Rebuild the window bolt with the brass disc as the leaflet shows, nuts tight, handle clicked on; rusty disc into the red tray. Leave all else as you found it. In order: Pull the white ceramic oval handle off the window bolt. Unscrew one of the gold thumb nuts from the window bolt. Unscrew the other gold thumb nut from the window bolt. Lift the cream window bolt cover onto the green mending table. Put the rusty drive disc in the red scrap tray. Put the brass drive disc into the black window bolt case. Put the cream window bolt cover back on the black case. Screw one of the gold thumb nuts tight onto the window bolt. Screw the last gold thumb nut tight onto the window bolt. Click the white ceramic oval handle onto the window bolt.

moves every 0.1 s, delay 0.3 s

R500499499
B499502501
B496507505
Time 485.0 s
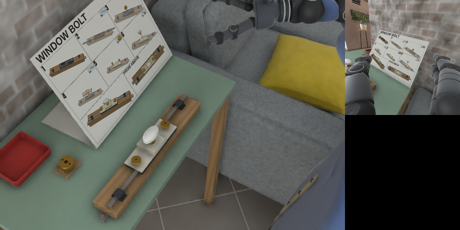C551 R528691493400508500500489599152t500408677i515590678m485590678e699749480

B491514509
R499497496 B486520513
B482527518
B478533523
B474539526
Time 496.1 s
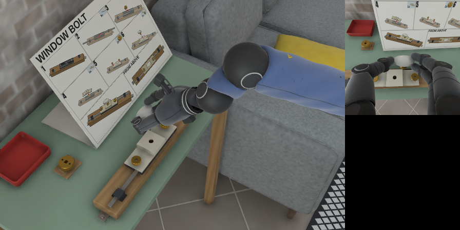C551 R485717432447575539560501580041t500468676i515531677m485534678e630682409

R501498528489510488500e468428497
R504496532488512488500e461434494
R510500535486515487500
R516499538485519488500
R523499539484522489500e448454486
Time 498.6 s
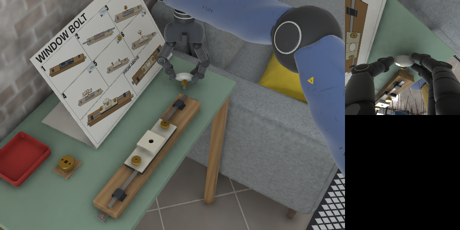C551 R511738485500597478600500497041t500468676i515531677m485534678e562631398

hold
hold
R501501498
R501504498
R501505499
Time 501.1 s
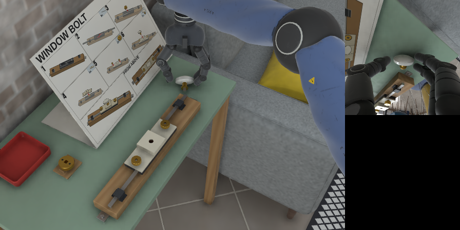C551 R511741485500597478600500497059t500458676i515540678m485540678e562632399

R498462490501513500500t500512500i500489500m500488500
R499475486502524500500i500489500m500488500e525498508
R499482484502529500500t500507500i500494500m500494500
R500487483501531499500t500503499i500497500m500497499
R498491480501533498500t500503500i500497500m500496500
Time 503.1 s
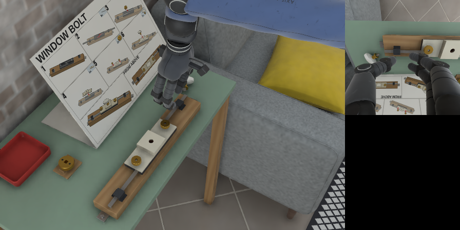C551 R502726451495600506431501427030t500473677i515526678m485526678e608635407

R495498478497542499500e486490497
R495499478496541500500e488482494
R495498479497539500500e490477492
R496497480497536501500e492476491
R498498485498527501500e494479492
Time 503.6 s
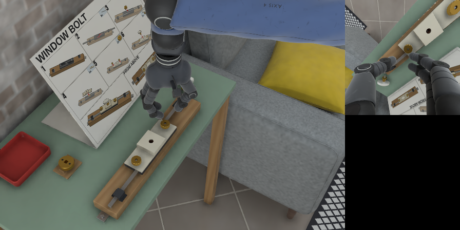C551 R499726440500600503400500495030t500473677i515526678m485526678e602627405

R500498493498514501500
hold
hold
hold
hold
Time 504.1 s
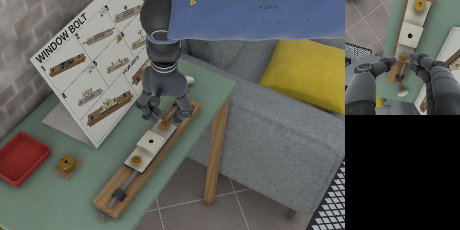C551 R498726434500600499406500535030t500473677i515526678m485526678e600618402

R501505499e494498499
R502513500e492493497
R502514499e492493497
R502510499e494496498
R501504499e496500500
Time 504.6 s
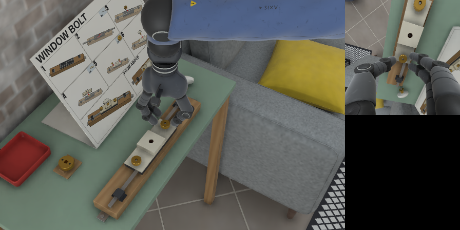C551 R498729434500600499406501534030t500473677i515526678m485526678e599616401

Re497503501
hold
hold
hold
R501498499501500500500t500504500i500496500m500497500
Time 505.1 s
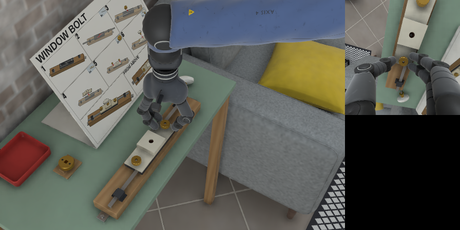C551 R498732434500600499406500534030t500473677i515526678m485526678e599615400

Rt500505500i500490500m500490500
Rt500505500i500495500
Rt500505500i500495500m500496500
Rt500503499i500499499
Rt500505498i500497499m500496498
Rm500496498
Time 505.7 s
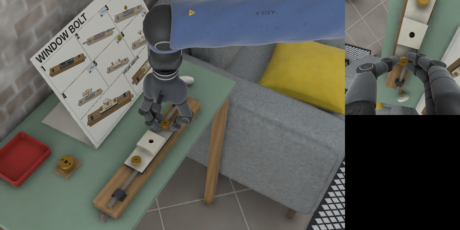C551 R498732434500600500406500534020t500477677i515519678m485520679e599615400

Rt500505498i500496499m500495498
Ri500496499m500495499
Rt500506499i500496499m500494499
Rt500506498i500495499m500493498
R501498499500497500500t500507498
R500498499500479500500t500508497i500494498m500492497
R500497499500461500500t500509497i500493498m500491497
R501497499500452500500t500510497i500494498
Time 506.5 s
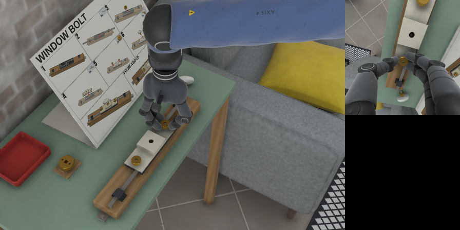C551 R498732434500600500406500534015t500480676i515517678m485519678e599615400

R500497499500450500500t500511496m500491497
R500497500501449500500i500494498m500490497
R500498499501448501500t500513495
R499498499500447501500
R499498499500447500500t500514494i500493497m500490496
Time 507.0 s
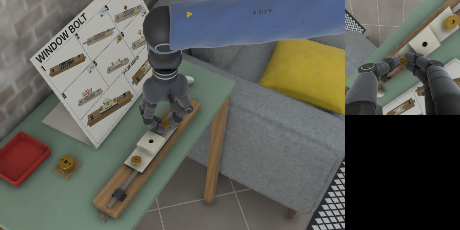C551 R498732434501600500408501461013t500480676i515514677m485518678e595606396

R499498498500447500500
R499498497500447501500t500516494i500492497m500489496e483481486
R499498498500446501500
R498497497501445501500t500517493m500489496
R498498496501445501500
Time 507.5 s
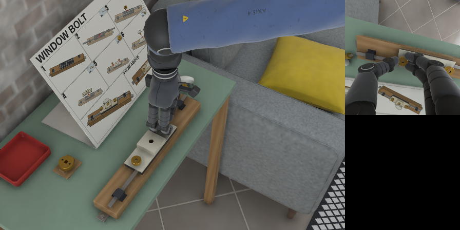C551 R498732435501600500480500402013t500480676i515514677m485517677e589596389

R499498496500445500500
R499498496500444500500
R499498495500444500500
R499498495500444501500
R500498494500443501500
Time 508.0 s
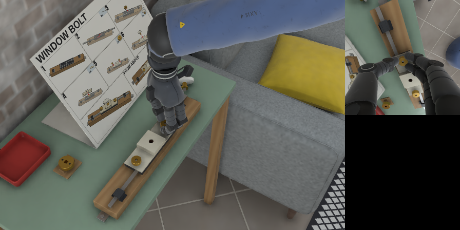C551 R498732435501600500573500431012t500480676i515514677m485517677e579585380

R501498494500442501500i500490496
R501498494500442500500
R501499495499442500500
R502499495499442500500t500514494i500490496m500489496
R502499495500445500500t500506498i500495499m500495499
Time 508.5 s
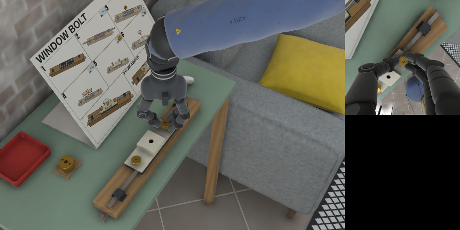C551 R497732435500600501596500528012t500481676i515515677m485517678e568577369

R503499496500449500500t500499500i500499500m500499500e485501494
R502499496499458500500t500497500i500501500m500501500e498505504
R503499498499480501500t500496500i500501499m500502499e506507511
R501498499500505501500t500496500i500502499m500503499e515509517
R500495498500528500500t500496500i500504499m500504499
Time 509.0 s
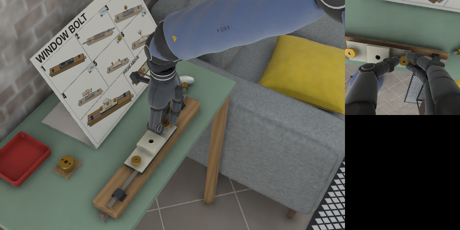C551 R497731434500600500528499596015t500481676i515518678m485519679e559574362

R500494499500542500500i500505500m500503500e523513522
R500493499500550500500i500505500
R500494499499555500500t500499501i500502501
R500495499499557500500
R500497500500557499500i500499500
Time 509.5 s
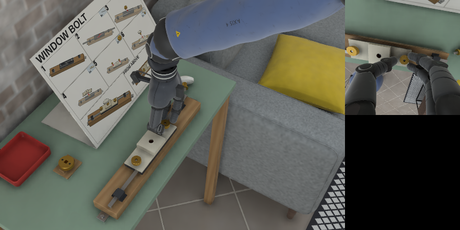C551 R497730434499600500558500582026t500475676i515524678m485524677e571577370

R500498500500556499500
R500498500500555499500
R501498500500555500500
R501498500500555500500
R502499499500553500500
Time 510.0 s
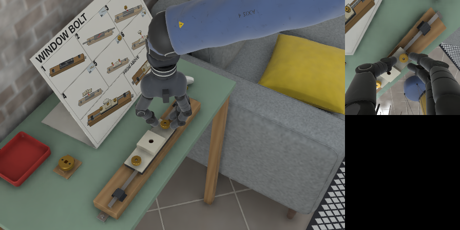C551 R497729434500600500600500491027t500474677i515525678m485524678e582585381

R501499499500549499500
R501498499500545499500e501515510
R501498499500544500500
R501498499500547500500e504517511
R502498500499550500500
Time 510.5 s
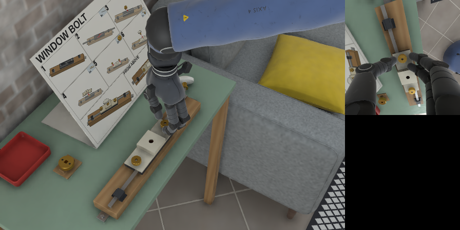C551 R497729435500600500550500413027t500474677i515525678m485524678e590595389

R501498499499552500500
R502499498500553500500
R501498498500552499500
R501498498499552499500
R501498499500552500500
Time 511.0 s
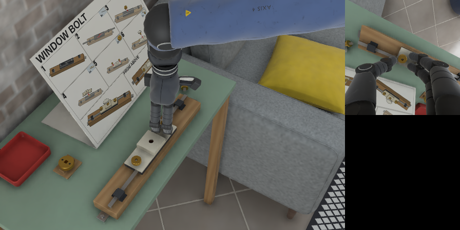C551 R498729435500600500463500407027t500474677i515525678m485524678e596604395

R502499499500551500500
R501498498500550500500
R500498498499549500500
R500499498499549500500
R501500498500550500500
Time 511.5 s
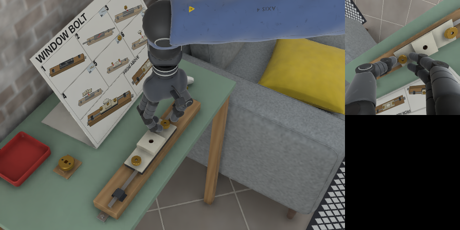C551 R498729434500600500403500477027t500474677i515525678m485524678e599614400

R501501498500550500500
R501501498500550500500t500505500i500495500m500496500
R500503498500550500500
R500504498500548500500t500506500i500495500m500496500
R500502499500533500500t500504500i500495500m500496500
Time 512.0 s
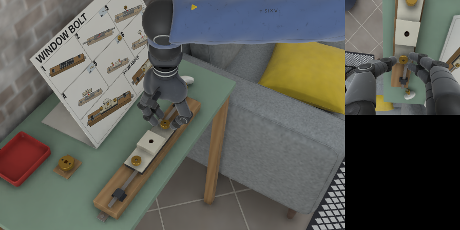C551 R498730434500600500423500564027t500475677i515524678m485524678e601622403

R501499499499514500500t500503499i500498500m500498500
Rt500509496i500495498m500494498
R501499499t500512495i500492497m500492497
hold
Rt500512496i500491497m500491497
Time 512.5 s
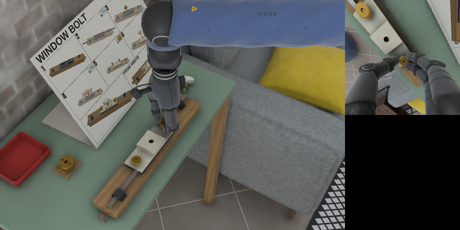C551 R498732434500600499470501595016t500480677i515519678m485520678e601625404

hold
hold
R501498499501479500500t500511496i500492497e495489496
R501498499501458500500
R501498499501450500500m500492498
R501499499500450500500t500512495i500491497m500491497
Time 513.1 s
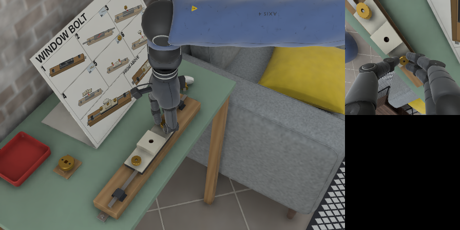C551 R498732434500600499460501591014t500482676i515518678m485518677e601623404

R501498500500449500500t500513495i500490497m500490497
R500498499500449501500
R500498499500449501500
R500498499501449500500i500491497
R499498498501449500500
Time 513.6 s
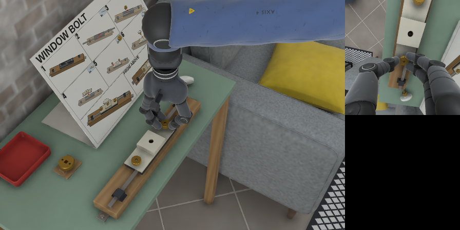C551 R498732434500600500403500522013t500482676i515517678m485518678e599615400

R499498498500449500500
R499499498500448501500
R499499498500447501500
R499498498500447500500i500494497m500492497e486482488
R499499497500447500500
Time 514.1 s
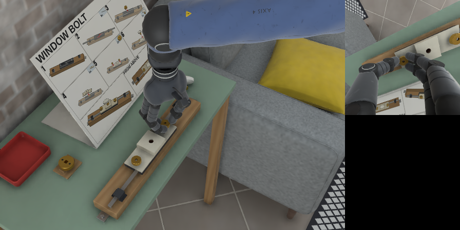C551 R498732435501600500425501434013t500481677i515516677m485517678e595606396

R499499496500447500500
R499499496500447501500
R499499496500446501500
R500498496500445501500e481482486
R500499496500445500500
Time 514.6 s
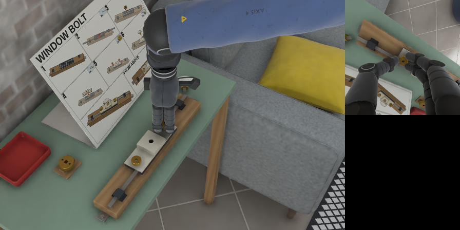C551 R498732435501600501512500401013t500480677i515516677m485517677e588595389

R500499495500445500500
R500499495500445500500
R501499495500445500500
R501499496500445500500
R501499496499444500500
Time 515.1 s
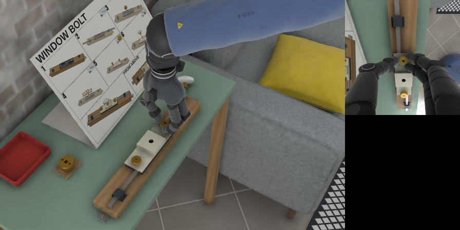C551 R497731435500600501591500458013t500481677i515517677m485516677e579584379

R502499496499442500500i500490497m500494498
R502499497500442501500
R502499497500442501500t500512495i500490497m500494498
R502499497500445500500t500505498i500496499m500497499
R502500497500449500500t500499500i500500499m500499500
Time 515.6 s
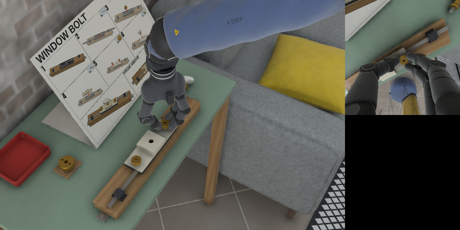C551 R497731434500600500582500557013t500482676i515519678m485517677e567576369

R501500498500458500500t500498500i500501500m500501500e489503497
Rt500497500i500502500m500502500
R501498499499504501500t500496500i500503500m500504500e516510518
R499495499500528501500t500495500i500504500m500505500e525512524
R500493499500542500500t500496500i500504500m500506500e525513523
